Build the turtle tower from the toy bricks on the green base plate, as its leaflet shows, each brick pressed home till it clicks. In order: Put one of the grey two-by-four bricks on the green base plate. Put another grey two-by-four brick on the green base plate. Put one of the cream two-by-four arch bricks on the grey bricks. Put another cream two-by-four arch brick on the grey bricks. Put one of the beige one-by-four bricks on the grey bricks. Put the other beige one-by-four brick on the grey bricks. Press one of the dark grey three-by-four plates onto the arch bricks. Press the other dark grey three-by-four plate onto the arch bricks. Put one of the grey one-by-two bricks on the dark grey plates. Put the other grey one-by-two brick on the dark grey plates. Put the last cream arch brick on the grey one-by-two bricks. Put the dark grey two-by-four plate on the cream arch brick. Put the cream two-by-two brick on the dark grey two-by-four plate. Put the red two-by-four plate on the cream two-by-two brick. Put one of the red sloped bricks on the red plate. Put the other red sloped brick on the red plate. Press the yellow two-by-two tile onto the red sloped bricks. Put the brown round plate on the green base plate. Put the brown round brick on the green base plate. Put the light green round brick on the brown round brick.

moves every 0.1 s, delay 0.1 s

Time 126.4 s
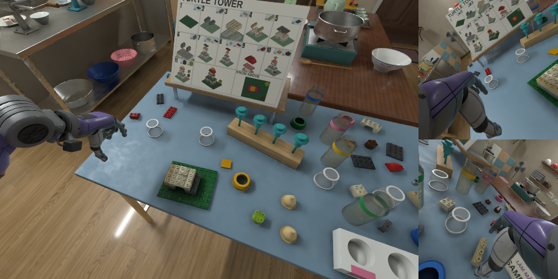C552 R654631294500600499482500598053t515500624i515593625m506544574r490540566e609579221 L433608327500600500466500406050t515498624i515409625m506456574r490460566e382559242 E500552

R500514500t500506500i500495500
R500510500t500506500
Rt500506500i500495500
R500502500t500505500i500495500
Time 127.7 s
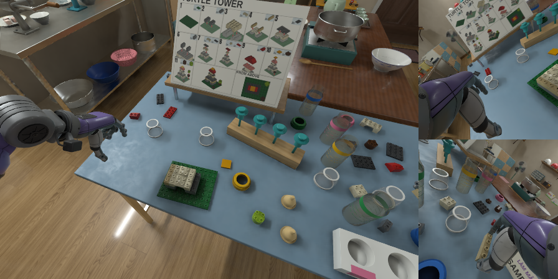C552 R654627294500600500481500598038t515510624i515583625m506544569r490540561e610579221 L433608327500600500466500406050t515498624i515409625m506456574r490460566e382559242 E500552

Rm500500497r500501497
hold
Rm500500497r500501497
R499498500
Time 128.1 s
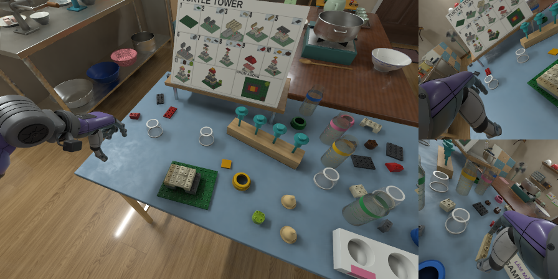C552 R654626294500600500481500598038t515510624i515583625m506544566r490541558e610578221 L433608327500600500466500406050t515498624i515409625m506456574r490460566e382559242 E500552

R494487501500501500500m500500497r500501498
R487473503500503500500
R478460505500504500500
R471451507500504501500t502520498m500501499r500501499
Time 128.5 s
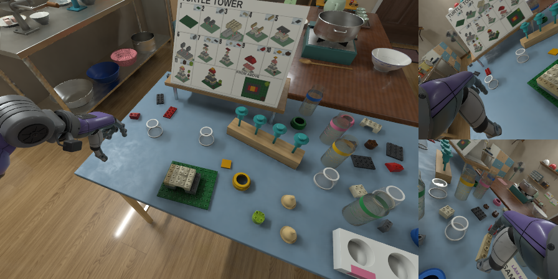C552 R649616296500600500484500599038t515510624i515583625m506544563r490542556e610578217 L433608327500600500466500406050t515498624i515409625m506456574r490460566e382559242 E500552

R463451510500504501500e499500495
R457458512500504501500
R449468513500505501500
R444480514499504501500
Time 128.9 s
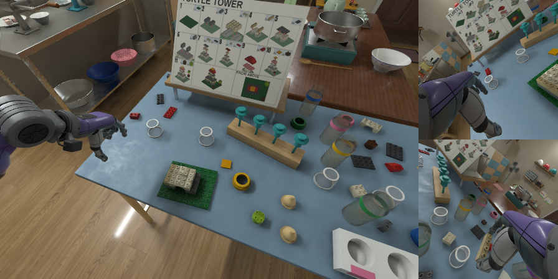C552 R629598301500600500492500600039t515510625i515583625m506545563r490543556e609579215 L433608327500600500466500406050t515498624i515409625m506456574r490460566e382559242 E500552

R440490515500504501500
R439497515500504501500
R439499515500505501500
R439499515500505501500e493510518
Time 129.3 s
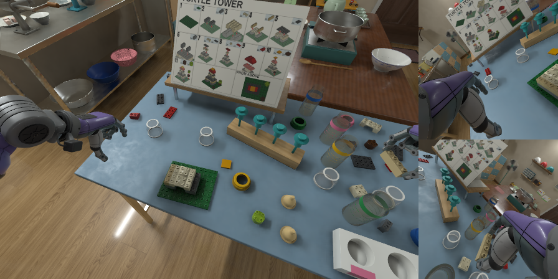C552 R603596308500600499498501600039t515510625i515583625m506545563r490543556e607582218 L433608327500600500466500406050t515498624i515409625m506456574r490460566e382559242 E500552

R438500515500504501500e491511523
R437500515500504501500e490511528
R437500514500504501500e487511533
R439500513500504501500
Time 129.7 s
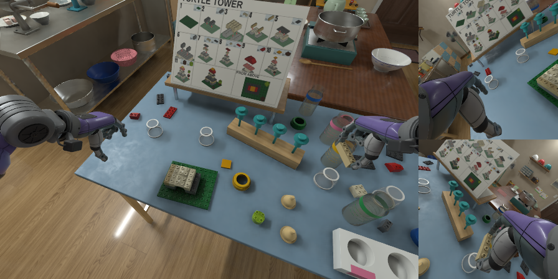C552 R580596313499600499504501600039t515510625i515583625m506545563r490543556e603586229 L433608327500600500466500406050t515498624i515409625m506456574r490460566e382559242 E500552

R437500511501505501500
R437500510501505501500
R438500507500504501500
R437500505500504501500
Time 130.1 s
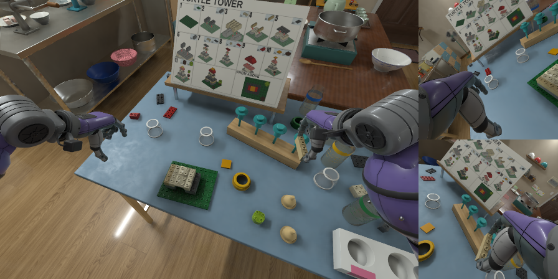C552 R554596317499600499511501599039t515510625i515583625m506545563r490543556e591592246 L433608327500600500466500406050t515498624i515409625m506456574r490460566e382559242 E500552

R436501503500504501500
R437504501500504500500
R438508497500504500500
R439514495500504501500
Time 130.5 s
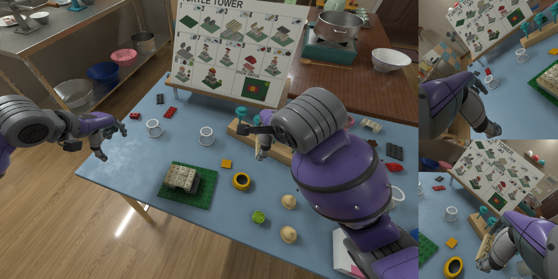C552 R524598317498600500518501598039t515510625i515583625m506545563r490543556e571596259 L433608327500600500466500406050t515498624i515409625m506456574r490460566e382559242 E500552

R443521492500504501500
R445527490500504500500
R447532487500504500500e465509492
R451534486500504501500e469508489
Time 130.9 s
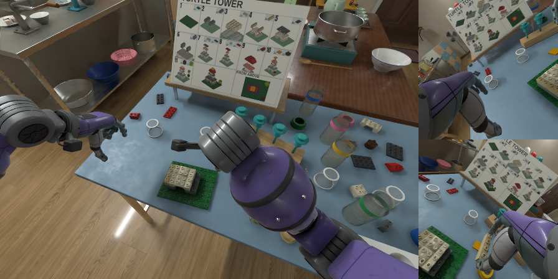C552 R501610313498600500524501597039t515510625i515583625m506545563r490543556e554600258 L434608327500600500466500406050t515498624i515409625m506456574r490460566e382559242 E500552

R462531487500504501500e477506488
R474525490
R487520494500501501500
R496515498
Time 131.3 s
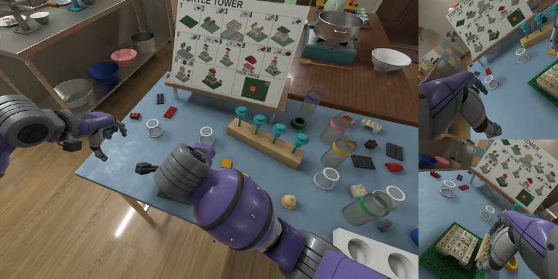C552 R491619310498600500527501596039t515510625i515583625m506545563r490543556e546602254 L433608327500600500466500406050t515498624i515409625m506456574r490460566e382559242 E500552

R500509500
hold
hold
hold
R501505499500499498500
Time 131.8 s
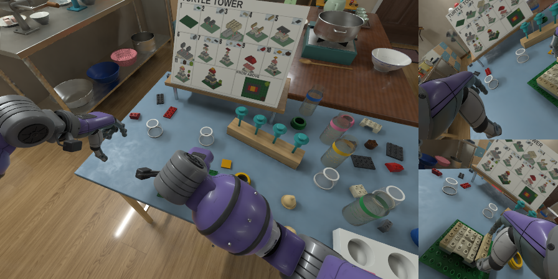C552 R491622310497600500528501596039t515510625i515583625m506545563r490543556e547603252 L433608327500600500466500406050t515498624i515409625m506456574r490460566e382559242 E500552

R501510499500499497500
R500512499500499498500
R499509500
R499506500
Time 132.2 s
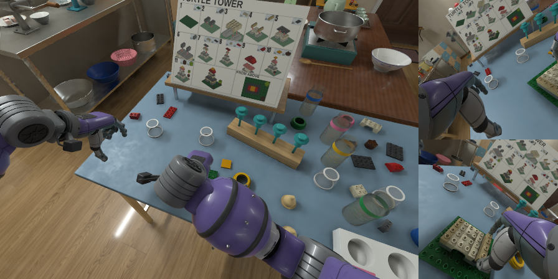C552 R491626310500600500526500596039t515510625i515583625m506545563r490543556e547603252 L433608327500600500466500406050t515498624i515409625m506456574r490460566e382559242 E500552

R499504501
R499503501
R499503500
hold
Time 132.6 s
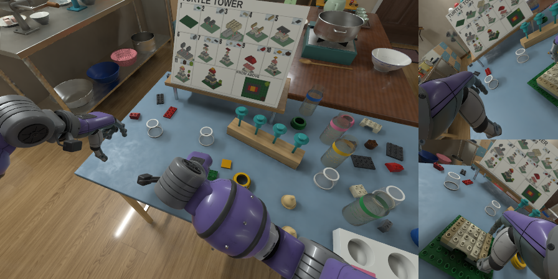C552 R491627310500600500526500596039t515511625i515583625m506545563r490543556e547603251 L433608327500600500466500406050t515498624i515409625m506456574r490460566e382559242 E500552

hold
R499501499
R499500499500501501500
R499501499
hold
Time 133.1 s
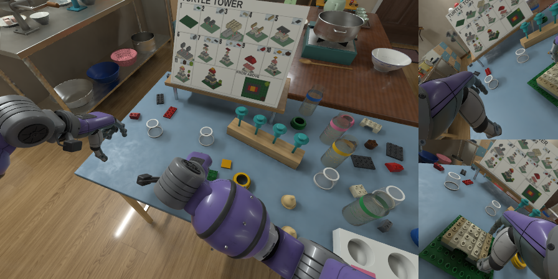C552 R490627309499600500527501596039t515511625i515583625m506545563r490543556e547603251 L433608327500600500466500406050t515498624i515409625m506456574r490460566e382559242 E500552

R500502500
hold
R500501500
hold
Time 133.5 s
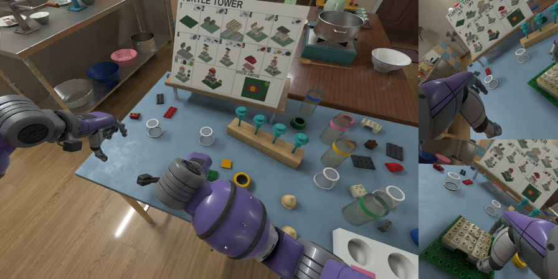C552 R490627310499600500527501596039t515511625i515583625m506545563r490543556e547603251 L433608327500600500466500406050t515498624i515409625m506456574r490460566e382559242 E500552

hold
R500504500
R500507499
R500509499
R500511499
hold
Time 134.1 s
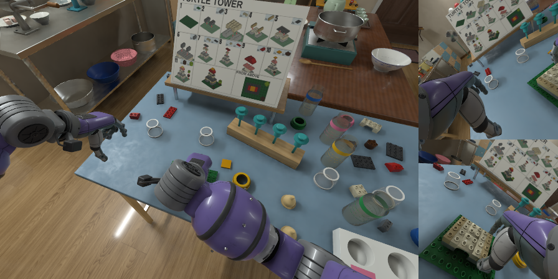C552 R490628310498600500527500596039t514511624i515583625m506545563r490543556e547603250 L433608327500600500466500406050t515498624i515409625m506456574r490460566e382559243 E500552

hold
R500504499
R500500500
hold
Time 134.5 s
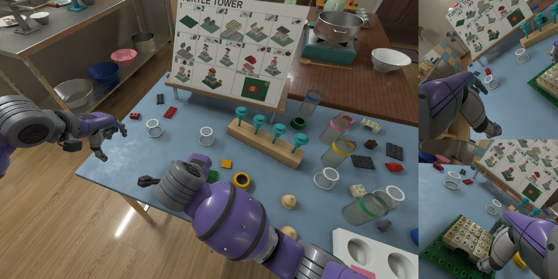C552 R490628309499600500527500596039t515511624i515584625m506545563r490543556e547603250 L433608327500600500466500406050t515498624i515409625m506456574r490460566e382559242 E500552

R500501500
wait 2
R500500500t501515499i501485499
Rt500505500i500495500
Rt500499500i500501500
R500498500t500499500i500501500
R500492500t500498500i500502500
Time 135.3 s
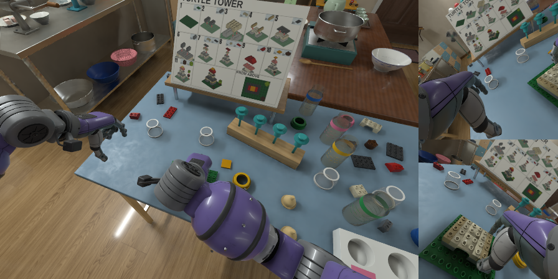C552 R490628309499600500527501596041t515509625i515585625m506545563r490543556e547603250 L433608327500600500466500406050t515498624i515409625m506456574r490460566e382559242 E500552

R501484501t500498500i500502500e500497507
R507477502t500494500i500505500m500500502r500499502e503496510
R514474502i500505500m500499506r500499505
R517478502r500497506
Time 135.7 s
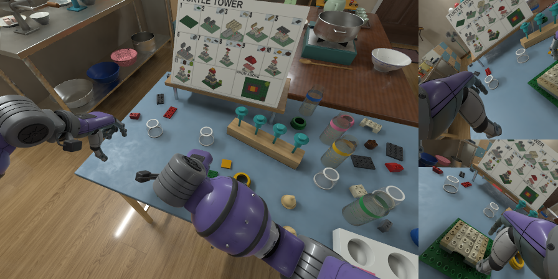C552 R492621310499600500527500596047t515505625i514589625m506545564r490542556e548602253 L433608327500600500466500406050t515498624i515409625m506456574r490460566e382559242 E500552

R517484503m500500506r500498507
R511491502m500500506r500499505
Rr500500504
hold
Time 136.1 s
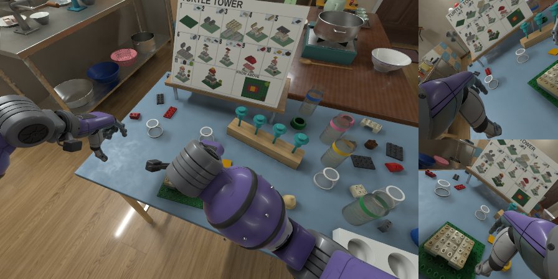C552 R498615311498600500527501596050t515503625i514591625m506544572r490540564e550602254 L433608327500600500466500406050t515498624i515409625m506456574r490460566e382559242 E500552

Rm500500501
Rm500500501
Rt500498500i500503500
Rt500494500i500507500
Rt500489499i500511499
Rt501488498i501511498
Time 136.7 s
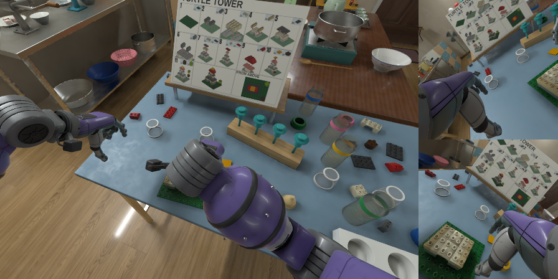C552 R498615311499600500527501596056t515499625i514596625m506544574r490540566e550602255 L433608327500600500466500406050t515498624i515409625m506456574r490460566e382559242 E500552

hold
Rt500495499
hold
Ri500501500
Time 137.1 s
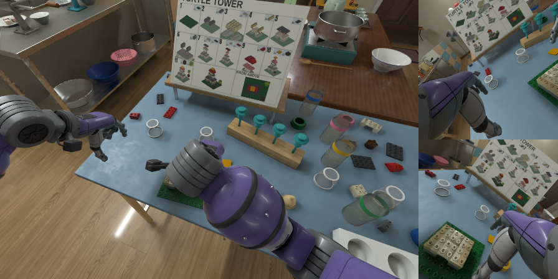C552 R498615311499600500527501596072t515488623i515606623m506544574r490540566e550602255 L433608327500600500466500406050t515498624i515409625m506456574r490460566e382559242 E500552

hold
hold
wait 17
R510493502t500507502i500493502
R521485504t500512502i500487502
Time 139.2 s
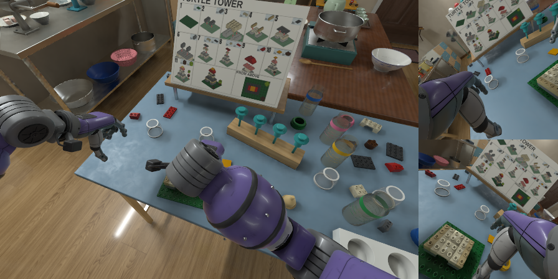C552 R499614311499600500527501596071t515489623i515605624m506544574r490540566e551602255 L434608327500600500466500406050t515498624i515409625m506456574r490460566e382559242 E500552

R534475506500499500500t500515501i500483498
R544468508500498500500t500512498e503504492
R552467509t500506496i500496498e486510480
R556473508t500502498i500500499e479509480
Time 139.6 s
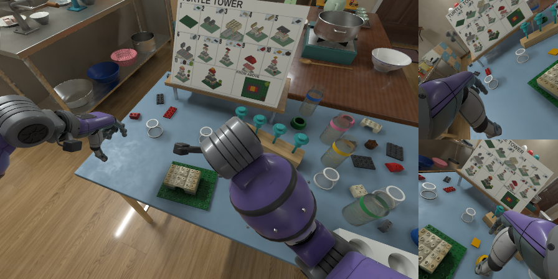C552 R519600314498600500525501597046t515505622i515588623m506544574r490540566e553603252 L433608327500600500466500406050t515498624i515409625m506456574r490460566e382559242 E500552

R561479509500500499500t500502501i500497500e496503490
R563487509500499499500t500506503i500492500m500500497r500500498e521498499
R564494510t500500499i500501500m500500501r500500501e544495501
R565497510500499499500t501499498m500500501r500500501e547494498
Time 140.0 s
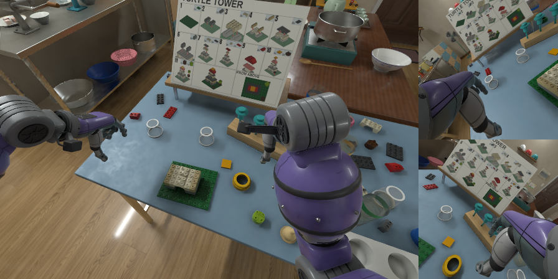C552 R543596318498600500524501597040t515508624i515583623m506544573r490540565e559603250 L433608327500600500466500406050t515498624i515409625m506456574r490460566e382559242 E500552

R564499509500499499500t500497497i500505499e540494494
R560499509t498499499
R538500506
R514500502
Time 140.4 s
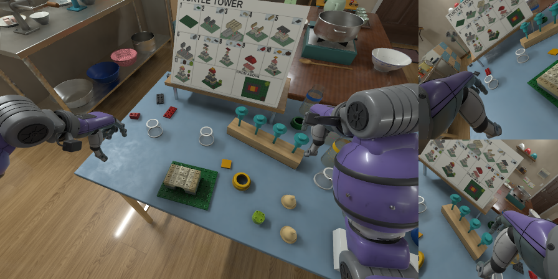C552 R566595321498600499523501597045t514506622i515588622m506544575r490540566e573600248 L433608327500600500466500406050t515498624i515409625m506456574r490460566e381559242 E500552

hold
hold
hold
Rt501500499
Re508497498
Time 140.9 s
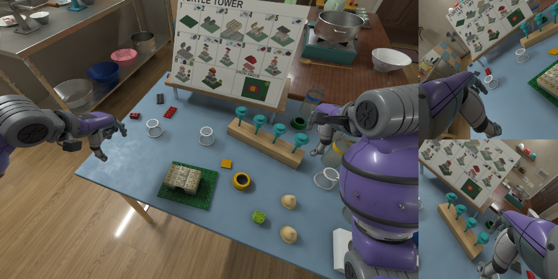C552 R566595321499600500523501597045t514506622i515588622m506544575r490540566e573600247 L433608327500600500466500406050t515498624i515409625m506456574r490460566e382559242 E500552

Re521492496
Re532488496
Re534485496
Re534483497
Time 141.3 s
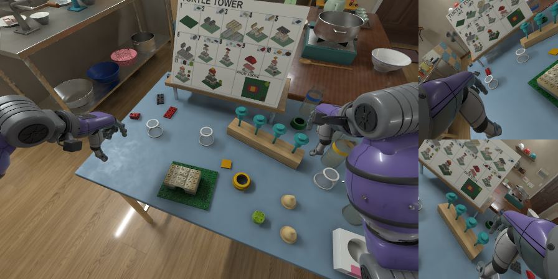C552 R566595321499600499523501597045t515506621i515588622m506544575r490540566e584596246 L433608327500600500466500406050t515498624i515409625m506456574r490460566e382559242 E500552

Re532481497
Re522486498
hold
hold
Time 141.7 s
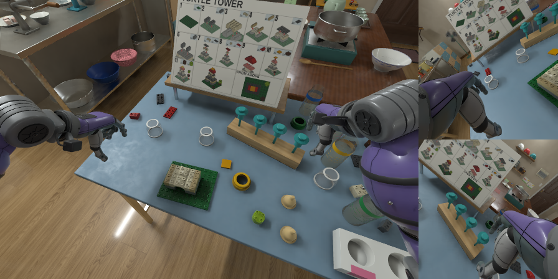C552 R566595321499600500523501597045t515506621i515588622m506544575r490540566e593590245 L433608327500600500466500406050t515498624i515409625m506456574r490460566e382559242 E500552

hold
R510500502t501503496i500495493
R523500503500499500500t501505491
R539500505t500505492i500495493
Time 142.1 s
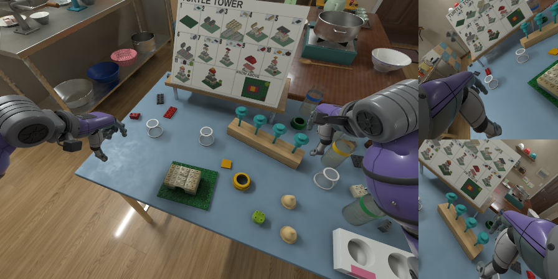C552 R569595321499600500523501597041t515508619i515585618m506544575r490540566e595589244 L434608327500600500466500406050t515498624i515409625m506456574r490460566e382559242 E500552

R551501507500499500500t500504492i500496492
R557500508t500502500i500498499m500500499
R560501509t500506500i500494499m500500498r500500498
R560505509501499499500t500501500i500499500m500500499r500500499
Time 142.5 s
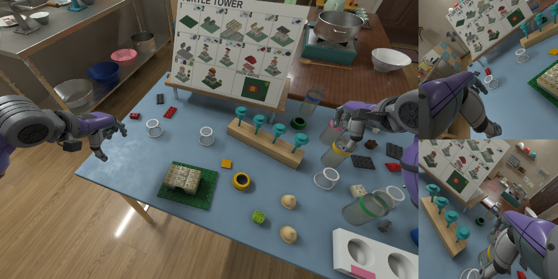C552 R593596325499600499522501598033t515513612i515580613m506544574r490540566e603584238 L433608327500600500466500406050t515498624i515409625m506456574r490460566e382559242 E500552

R558511508t500505498i501495497m500500499r500500499
R556522508500499499500t500507498i501494497m500500497r500500497
R549532507t500508498i501493498
R542544506500499500500t500496500i500504500m500500502r500500501
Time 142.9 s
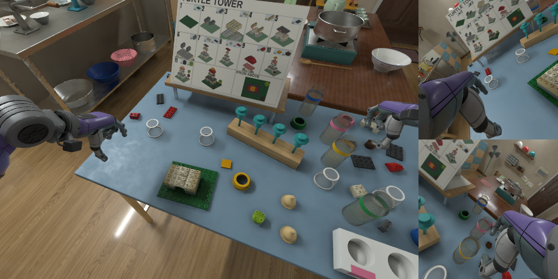C552 R614602328499600499520501598024t515519610i516574609m506544572r490540564e607581235 L433608327500600500466500406050t515498624i515409625m506456574r490460566e382559242 E500552

R534549505501499499500t500494499i499507500r500500503
R527550504501499499500t500493499
R522547503
R515535502
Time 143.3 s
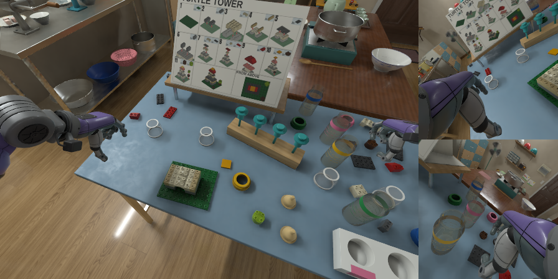C552 R628622329499600500519500598032t515515609i516579609m506544574r490540566e605583236 L433608327500600500466500406050t515498624i515409625m506456574r490460566e382559242 E500552

R510525502
R505513501
hold
hold
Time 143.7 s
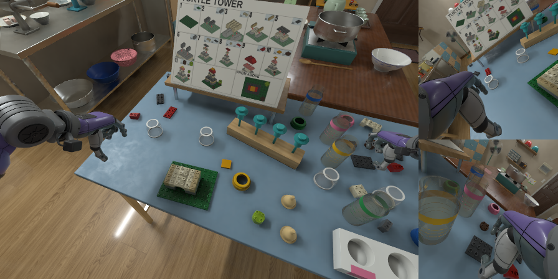C552 R632630330499600500519500598032t515514609i515579609m506544574r490540566e604584237 L433608327500600500466500406050t515498624i515409625m506456574r490460566e382559242 E500552

hold
R499510500500499500500
R499519500
R499521500
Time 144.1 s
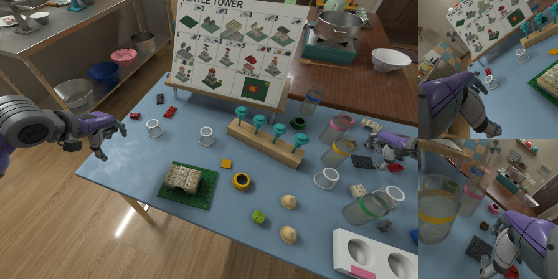C552 R632633330500600500518500598032t515514609i515579609m506544574r490540566e603585237 L433608327500600500466500406050t515498624i515409625m506456574r490460566e382559242 E500552

R499517500500500499500
R500511500
R500508499t501503498i501497498
R500504500t501505498i501495498
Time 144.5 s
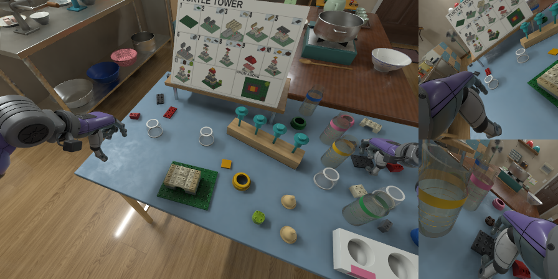C552 R632639330500600500518500598032t516515608i516579609m506544574r490540566e601586238 L433608327500600500466500406050t515498624i515409625m506456574r490460566e382559242 E500552

R500503500
R500501500t500504499i500495500
Rt500500499i500499500
Rt500505499i500495499m500500498r500500499
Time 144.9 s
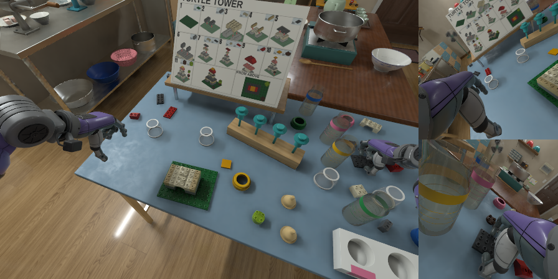C552 R632640330500600500518500598027t516518606i516575608m506544574r490540566e601586238 L433608327500600500466500406050t515498624i515409625m506456574r490460566e382559242 E500552

Rt501511498i502490497m500500497r500500497
R500498500t501514497i502487495
R500496500m500500497r500500497
R500492500t501515496i502486495m500500497r500500497
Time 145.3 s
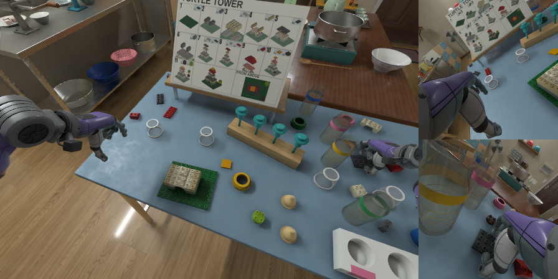C552 R632639330500600500518500598026t517518607i516575608m506544571r490540563e601586238 L433608327500600500466500406050t515498624i515409625m506456574r490460566e382559242 E500552

R500489500m500500497
R500484500m500500497r500500497
R500481500
R500486500m500500497r500501497
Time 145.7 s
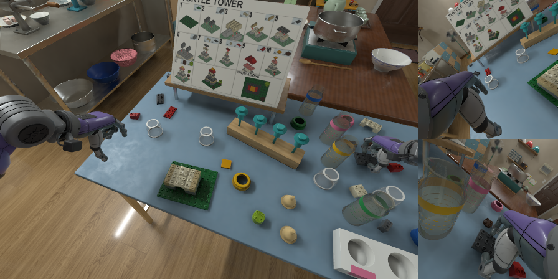C552 R632633330501600500518500598026t517518608i516575608m506544568r490540559e603584236 L433608327500600500466500406050t515498624i515409625m506456574r490460566e382559242 E500552

hold
Rm500500497r500501498
hold
R500498501500499500500m500501498r500501499
R500485500500496500500
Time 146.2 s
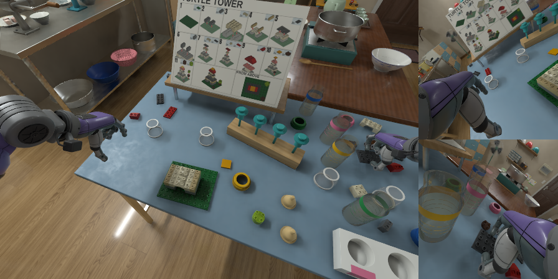C552 R632632330500600500517500598026t517518608i516575608m506544564r490542557e603584236 L433608327500600500466500406050t515498624i515409625m506456574r490460566e382559242 E500552

R500470500500493500500
R497453500500490501500e513485501
R491445499500487501500
R477446498500485501500
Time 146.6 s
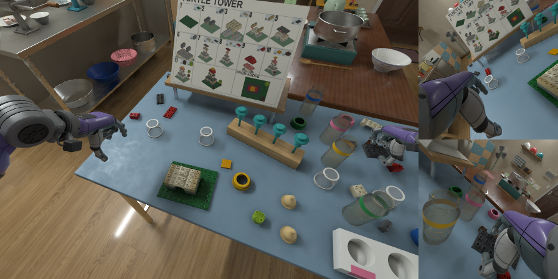C552 R631618330500600500507500600027t517518608i516575608m506545563r490542556e608578236 L433608327500600500466500406050t515498624i515409625m506456574r490460566e382559242 E500552

R461456496499485500500
R447472494499485501500
R440488493499485501500
R437497493499485501500
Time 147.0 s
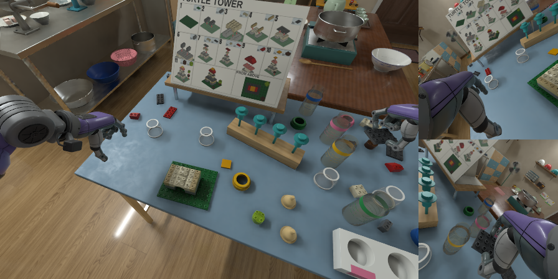C552 R610601328500600500482500598027t517518608i516575608m506545563r490542556e610577235 L433608327500600500466500406050t515498624i515409625m506456574r490460566e382559242 E500552

R436500493499485501500
R435501493499485501500e489512505
R435500493499485501500
R437500494500486501500
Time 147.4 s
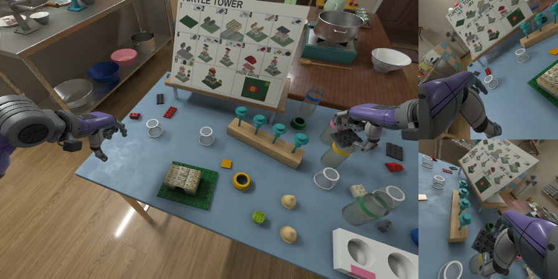C552 R587601325501600499464501593027t517518608i516575608m506545563r490542556e606581237 L433608327500600500466500406050t515498624i515409625m506456574r490460566e382559242 E500552

R436500494500486501500
R436500493499485502500
R436500493499485501500
R436500493499485501500e477513524
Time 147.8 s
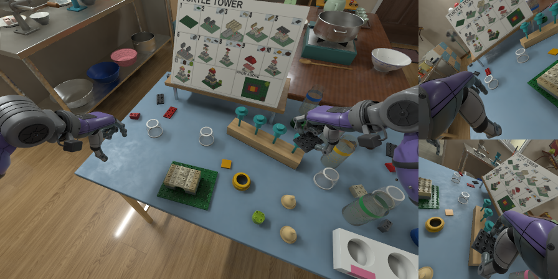C552 R560601323500600498445502584027t517518608i516575608m506545563r490542556e600585244 L433608327500600500466500406050t515498624i515409625m506456574r490460566e382559242 E500552

R437500494500486501500e473513525
R436500494500486501500e470512526
R438500494500486501500e469509526
R437500493499485501500e466508526
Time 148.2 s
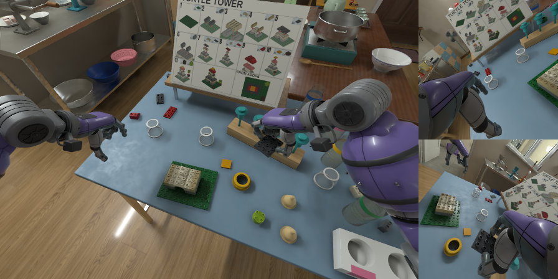C552 R533601320500600498429502571027t517518608i516575608m506545563r490542556e588589255 L433608327500600500466500406050t515498624i515409625m506456574r490460566e382559242 E500552

R438500493499485500500
R436500493500485500500t499515495m500500499r500501499
R436501493500486501500
R439506493500486501500
